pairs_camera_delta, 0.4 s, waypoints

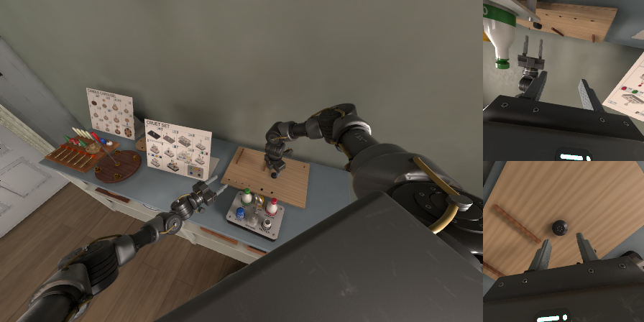R 183 57 908, 15 56 82, 58 62 -52, 49. L -105 101 794, 67 -46 58, -74 -52 44, 62. Base. Camera 815, 0 -65 -76

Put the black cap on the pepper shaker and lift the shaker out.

R: position x=+9 y=+4 z=+29 rotation rx=+1.7 ry=+0.3 rz=-2.9 | L: position x=+0 y=+0 z=+0 | base forward=+0 left=+0 turn_left=+0.0
